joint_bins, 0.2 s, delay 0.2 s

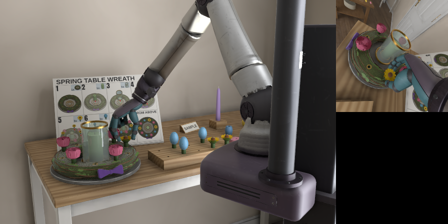R joints 20 38 11 96 45 37 -98, 577 4 889, -1 0 -100, 63 78 -1, 35, tips 15 20 124, 25 69 125, 7 70 125, -10 43 56, -22 42 51. Torso joints 648. Base. Camera -349 844 1273, 64 -74 -23, -76 -65 -1

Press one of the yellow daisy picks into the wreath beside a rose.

129 128 129 129 129 127 126 54 128 128 128 128 128 128 128 128 128 128 128 128 128 128 128 128 128 128 128
